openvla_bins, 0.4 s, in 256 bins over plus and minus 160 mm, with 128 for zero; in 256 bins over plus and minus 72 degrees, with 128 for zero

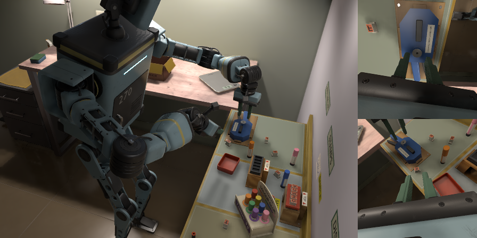R 159 43 1232, 60 23 77, 62 48 -62, 23. L 304 -21 1402, 0 81 59, -86 -30 42, 33. Base. Camera 1770, 0 -80 -59

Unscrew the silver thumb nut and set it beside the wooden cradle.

128 128 128 128 128 128 53 129 140 139 128 128 128 77 128 128 128
